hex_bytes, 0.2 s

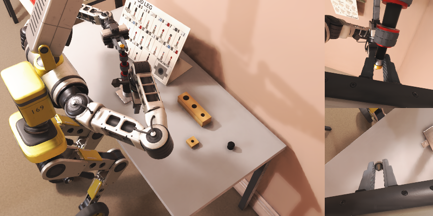R -103 1015 799, -14 99 -3, -21 0 98, 17. L -161 896 1014, 41 0 -91, 91 0 41, 17. Base. Camera 1186, 0 78 62, 100 0 0

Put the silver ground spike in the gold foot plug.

8659845C2800800800FFA800800800800800800FFE800800800
